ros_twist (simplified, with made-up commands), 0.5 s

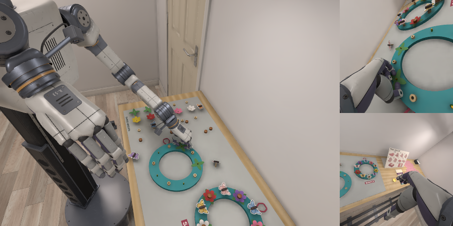R 451 -221 506, 0 0 -100, 98 -21 0, 96, tips 15 -12 123, 21 106 124, 4 106 125, -13 107 122, -28 104 102. L 530 189 19, 0 0 -100, -99 10 0, 11, tips 17 -28 107, 18 -65 107, 6 -43 71, -10 -41 63, -21 -39 57. Base. Camera 649 -390 800, -22 70 -68, 95 30 0

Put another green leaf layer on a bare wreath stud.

right_twist: {linear: {x: 0.000, y: 0.000, z: 0.000}, angular: {x: 0.00, y: 0.00, z: 0.00}}
right_gripper: {position: 0.096}
right_thumb: {thumb_x: 0.000, thumb_y: 0.000, thumb_z: 0.000}
right_index: {index_x: 0.000, index_y: 0.000, index_z: 0.000}
right_middle: {middle_x: 0.000, middle_y: 0.000, middle_z: 0.000}
right_ring: {ring_x: 0.000, ring_y: 0.000, ring_z: 0.000}
right_little: {little_x: 0.000, little_y: 0.000, little_z: 0.000}
left_twist: {linear: {x: -0.004, y: 0.004, z: 0.045}, angular: {x: 0.00, y: 0.00, z: 0.00}}
left_gripper: {position: 0.022}
left_thumb: {thumb_x: 0.000, thumb_y: 0.011, thumb_z: 0.000}
left_index: {index_x: -0.001, index_y: -0.013, index_z: 0.000}
left_middle: {middle_x: 0.000, middle_y: 0.000, middle_z: 0.005}
left_ring: {ring_x: 0.000, ring_y: 0.001, ring_z: 0.005}
left_little: {little_x: 0.000, little_y: 0.000, little_z: 0.004}
cmd_vel: {linear: {x: 0.000, y: 0.000}, angular: {z: 0.000}}
